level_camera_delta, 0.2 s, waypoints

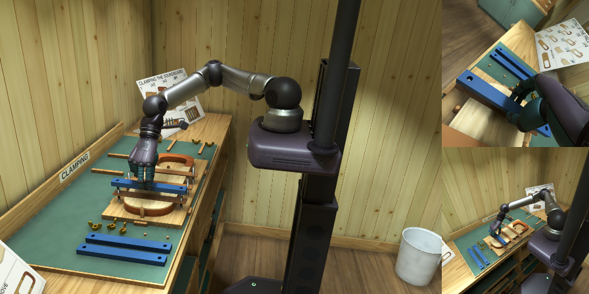R -196 535 910, -1 100 0, -14 0 -99, 20, tips 15 31 124, 23 66 125, 6 66 125, -10 43 56, -22 42 51. Base. Camera 647, 2 41 91, 100 -5 0

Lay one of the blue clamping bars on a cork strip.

R500501499500500500485t501525491i499487496m500487495r500500500l501499501 B500500500
